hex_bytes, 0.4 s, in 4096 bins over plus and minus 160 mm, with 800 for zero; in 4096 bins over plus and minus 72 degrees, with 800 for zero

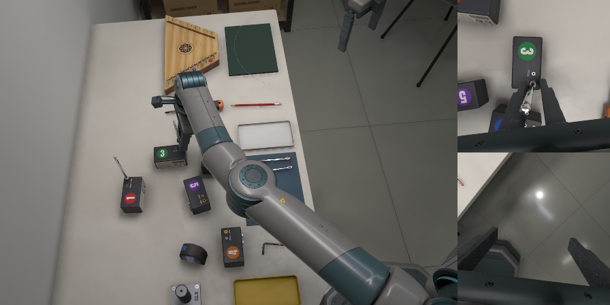R 362 914 946, 0 100 0, 77 0 64, 128. L -187 1055 656, -22 97 -7, -28 0 96, 22. Camera 1126, -4 86 51, 100 4 0

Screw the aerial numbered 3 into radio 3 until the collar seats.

7FD8078018008008000007FE8127FF8127F97C0D31
